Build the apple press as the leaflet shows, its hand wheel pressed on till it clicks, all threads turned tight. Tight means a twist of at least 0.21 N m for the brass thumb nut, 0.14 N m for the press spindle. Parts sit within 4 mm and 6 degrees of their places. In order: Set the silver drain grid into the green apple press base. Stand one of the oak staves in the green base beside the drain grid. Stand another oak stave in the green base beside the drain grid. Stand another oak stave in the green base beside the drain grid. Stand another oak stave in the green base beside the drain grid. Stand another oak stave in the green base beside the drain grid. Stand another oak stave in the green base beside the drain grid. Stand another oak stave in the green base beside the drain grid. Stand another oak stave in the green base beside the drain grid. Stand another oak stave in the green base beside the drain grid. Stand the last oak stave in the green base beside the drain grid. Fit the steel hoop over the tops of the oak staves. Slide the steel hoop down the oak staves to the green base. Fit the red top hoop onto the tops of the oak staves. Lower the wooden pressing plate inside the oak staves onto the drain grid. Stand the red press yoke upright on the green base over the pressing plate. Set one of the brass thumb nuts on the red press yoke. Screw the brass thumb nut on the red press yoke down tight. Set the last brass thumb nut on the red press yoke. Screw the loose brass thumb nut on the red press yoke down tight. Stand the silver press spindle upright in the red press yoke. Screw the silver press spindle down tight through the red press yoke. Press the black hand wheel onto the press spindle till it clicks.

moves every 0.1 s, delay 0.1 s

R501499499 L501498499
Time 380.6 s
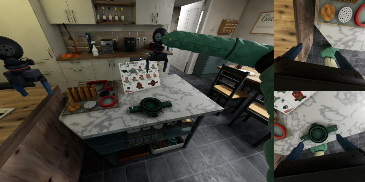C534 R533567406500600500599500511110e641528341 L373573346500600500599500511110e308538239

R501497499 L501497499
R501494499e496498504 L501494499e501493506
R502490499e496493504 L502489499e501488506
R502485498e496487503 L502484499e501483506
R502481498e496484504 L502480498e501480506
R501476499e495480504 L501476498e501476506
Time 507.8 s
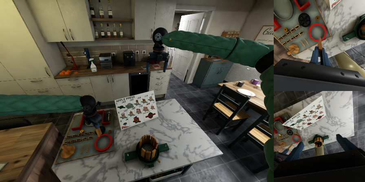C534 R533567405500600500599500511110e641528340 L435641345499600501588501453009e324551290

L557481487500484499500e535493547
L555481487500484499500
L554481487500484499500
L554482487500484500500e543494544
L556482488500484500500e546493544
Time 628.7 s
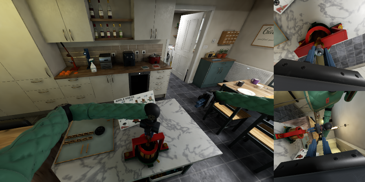C534 R602612370414500450500400500020e685564285 L519646335500600500589500454029e393603341

L498499499500554500500e502477508
L498499499500555500500
L498499499500554500500
L498499499501555500500
L498499499501554500500
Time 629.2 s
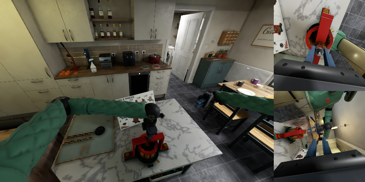C534 R602612370414500450500400500020e685564285 L518646335500600500515500401029e392593344

L498499499501555500500
L498499499501555500500e505480506
L498499499501554500500
L498499499501554500500
L498499499501554500500
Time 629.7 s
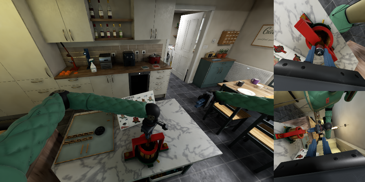C534 R602612370414500450500400500020e685564285 L518646334500600500428500431029e393583347

L498499499501555500500
L498499499501555500500e506481505
L498499499500555500500
L499499499500555500500
L499499499500556500500
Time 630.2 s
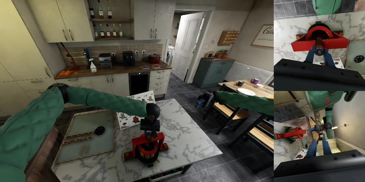C534 R602612370414500450500400500020e685564284 L518646334500600500402500518029e394573349

L499499499500554500500
L499499499500554500500
L499499499500555500500e505486503
L499499499500551500500
L499499499500534500500
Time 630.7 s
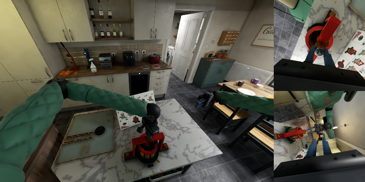C534 R602612370414500450500400500020e685564284 L519646334500600500459500591029e396566350

hold
hold
hold
L499499499500500500510
L499499499500500500508
hold
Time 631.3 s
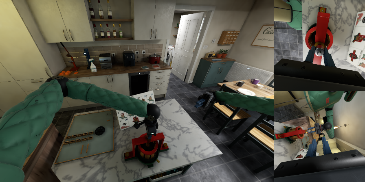C534 R602612370414500450500400500020e685564285 L519647334500600500488500599029e397564350

hold
L499499498500488500500
L499498498500466500500
L498498498500449499500
L499499499500442499500e499516498
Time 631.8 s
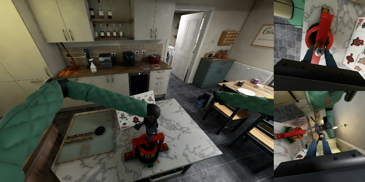C534 R602612370414500450500400500020e685564284 L518647334499600500468500595037e396566350

L499500499500442500500
L500499499501442500500
L499499498501442500500
L499499498500442500500
L499499499500441500500e501518498
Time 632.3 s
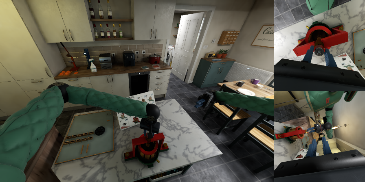C534 R602613370414500450500400500020e685564284 L518647334500600500403500523037e394574348

L499499499500441500500
L499498499500442500500
L499498498500442500500
L499499499500442500500
L499499498500441500500e502520496
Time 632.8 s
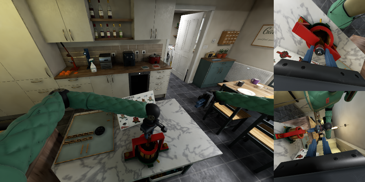C534 R602612370414500450500400500020e685564284 L518646335500600500429500429037e393583346

L499499499500442500500
L499499499500442500500
L499500499500442500500
L499499498500443500500
L499499498501443500500e503521495
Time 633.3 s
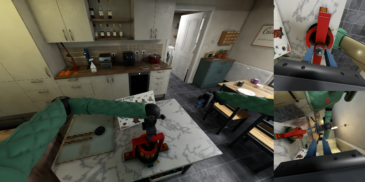C534 R602612370414500450500400500020e685564284 L518647335500600500525500403037e393594344

L499498499501442500500
L499499499500443500500
L499499499500442500500
L499499498500443500500e505524492
L499499498500442500500
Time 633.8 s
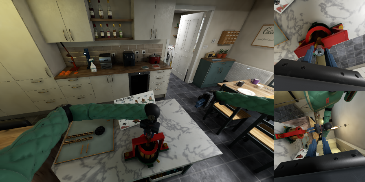C534 R602612370414500450500400500020e685564284 L518646335500600500595500470037e393606340

L499499499501443500500
L499499499501442500500
L499499498500443500500e508526489
L499499498500443499500
L499499498500455500500
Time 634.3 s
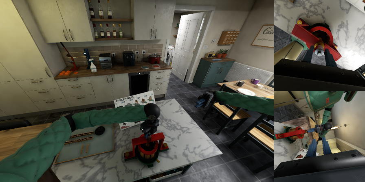C534 R602612370414500450500400500020e685564285 L518647335500600500575500566037e396620334

L500499499501476500500
hold
hold
hold
L498499498500500500500
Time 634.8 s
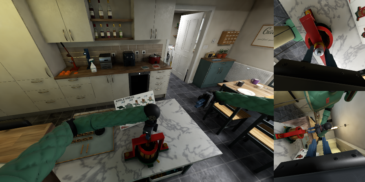C534 R602612370414500450500400500020e685564285 L519647335500600500542500591037e397626331

L498499498500500500463
hold
hold
hold
L500498499500504500500
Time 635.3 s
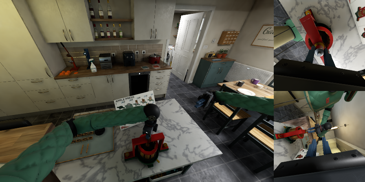C534 R602612370414500450500400500020e685564285 L518647335500600500542500591029e397626331

L500498499500522500500
L500499498500543500500e497476513
L499499498500555500500
L499499498500557500500
L499499498500557500500
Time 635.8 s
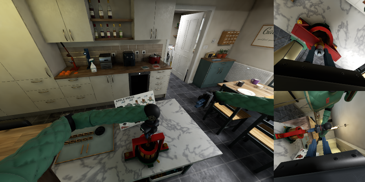C534 R602612370414500450500400500020e685564285 L519647335500600500585500552029e396618335

L499499498500557500500
L499499498500558500500e499472512
L499499498500557500500
L498499498500557500500
L498499498500557500500
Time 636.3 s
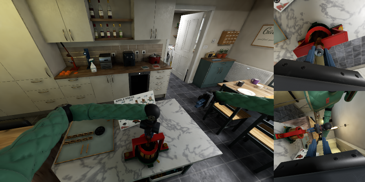C534 R602612370414500450500400500020e685564284 L519647335500600500589500455029e393605340

L498499498500557501500
L498499498500556500500
L498499498500557500500e503477508
L497499499500557501500
L497499499500556501500
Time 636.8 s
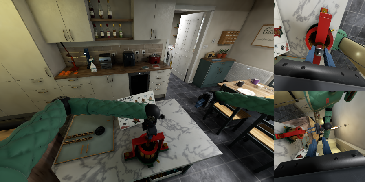C534 R602612370414500450500400500020e685564284 L519647334501600500509500400029e393593344

L497499499501557500500
L497499499501556500500
L497499499501556501500
L498499500501557500500e506479506
L498499500501556500500
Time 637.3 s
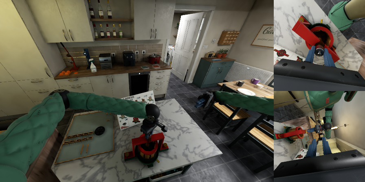C534 R602612370414500450500400500020e685564285 L518647334500600499421500439029e393583347

L498499500501557500500
L498499500501558500500
L498499500501557500500
L499499500501557500500
L499499500501558500500
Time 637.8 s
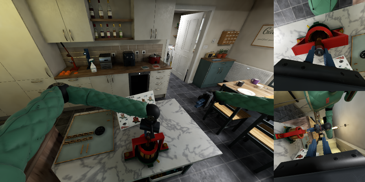C534 R602612370414500450500400500020e685564285 L518648334500600499406500534029e394574349

L499499500501557499500e506484503
L499499500501556499500
L499499500500554499500
L499499500500535500500
hold
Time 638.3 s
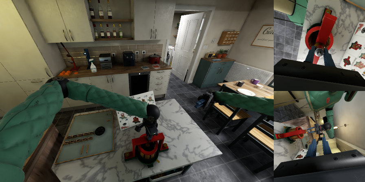C534 R602613370414500450500400500020e685564285 L518648334500600500474500597029e396566350

L500499499500502499500
hold
hold
L500499499500500500510
L500499499500500500508
hold
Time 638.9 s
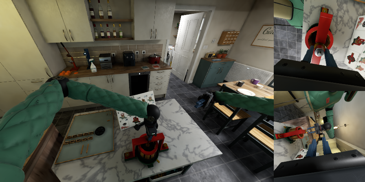C534 R602613370414500450500400500020e685564285 L519648334499600500480500598039e397565350

hold
L498498499500496499500
L498498499500477499500
L498499499501456500500
L499499498500445500500
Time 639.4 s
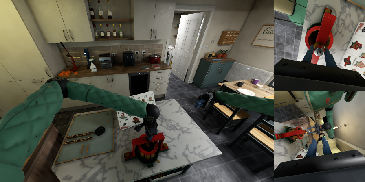C534 R602613370414500450500400500020e685564284 L518648335500600500460500591037e396566350

L500499498500443500500e502517499
L500499499500443500500
L500499499500442500500
L499499499500442500500
L498499498500442500500
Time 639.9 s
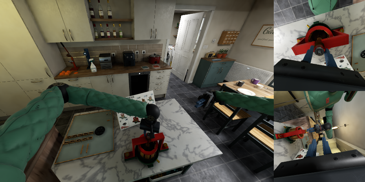C534 R602612370414500450500400500020e685564284 L518648335500600500401500515037e394574348

L499499498501441500500e501517498
L499498499501441500500
L499499499500443500500
L499499499500443500500
L499499498500443500500
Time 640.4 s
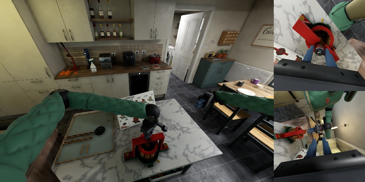C534 R602612370414500450500400500020e685564284 L518648335500600500436500423037e393583347

L499499499500442500500e502520496
L499500498500442500500
L499499499500442500500
L499499498500443500500
L499498499500442500500
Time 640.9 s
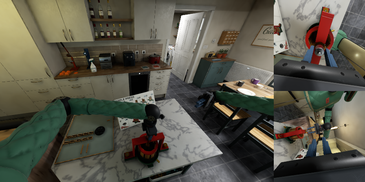C534 R602612370414500450500400500020e685564284 L518648334500600500533500405037e393593344

L499499498500442500500e504522494
L499499499500443500500
L499499499501443500500
L499499498501443500500
L499499498500443500500
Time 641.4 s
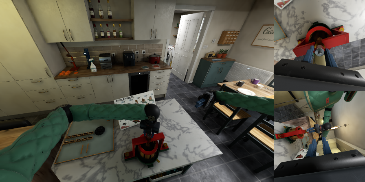C534 R602612370414500450500400500020e685564284 L518647335500600500598500479037e393605340

L499499499500443500500
L499499499500443500500e507525490
L500499499501442500500
L500499499501442500500
L499499498500447500500
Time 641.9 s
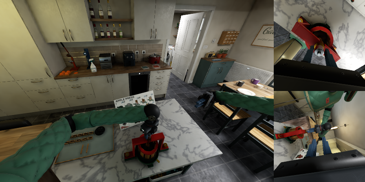C534 R602612370414500450500400500020e685564285 L519648335500600500569500572037e395619334

L499499498500465500500e506516493
L499499498501486500500
hold
hold
L499498499500500500463
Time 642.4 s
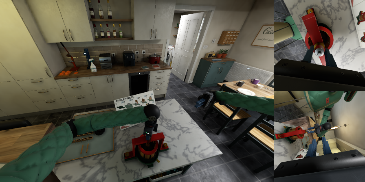C534 R602612370414500450500400500020e685564285 L518648335500600500534500594037e397627331

hold
hold
hold
L499499499500504500500
L499499499500523500500
L499499499500544500500
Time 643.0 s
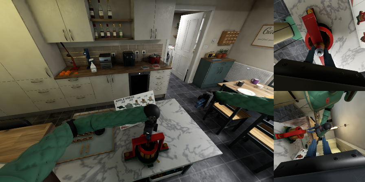C534 R602612370414500450500400500020e685564285 L518647335500600500535500594029e397626331

L499500499500555500500
L499500499500558500500e496469515
L499500498500557500500
L499500498500558500500
L499500498500558500500
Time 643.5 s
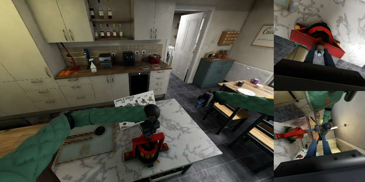C534 R602612370414500450500400500020e685564285 L519648335500600500595500530029e395613337

L499500498500557500500
L498500498500557500500
L498500498500558500500e501474510
L498500498500558500500
L498500498500559500500
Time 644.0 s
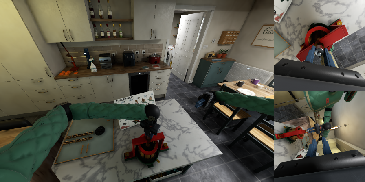C534 R602612370414500450500400500020e685564284 L519648335500600500576500435029e393601342

L498500499500557500500
L498500499500557501500
L498500499500557501500e504479507
L498500499500558500500
L498500499500558500500
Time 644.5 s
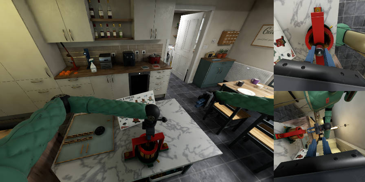C534 R602612370414500450500400500020e685564285 L519648335500600500483500401029e393589345

L498500499501558500500e505480506
L498500499501558500500
L498500500501558500500
L498500500501559500500
L498500500501558500500
